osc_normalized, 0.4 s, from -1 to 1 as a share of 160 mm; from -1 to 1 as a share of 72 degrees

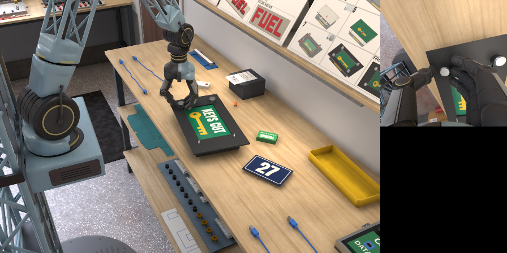R 527 210 78, 0 1 -100, 94 -35 -1, 32, tips 0 -29 176, 30 26 178, 0 26 178, -30 26 178. Camera 98 -1019 869, 29 77 -57, 93 -37 -2

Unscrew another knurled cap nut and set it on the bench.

[0.009, 0.005, 0.002, -0.003, 0.001, -0.585, 0.58, 0.000, 0.000, 0.000, 0.000, 0.000, 0.000, 0.000, 0.000, 0.000, 0.000, 0.000, 0.000]
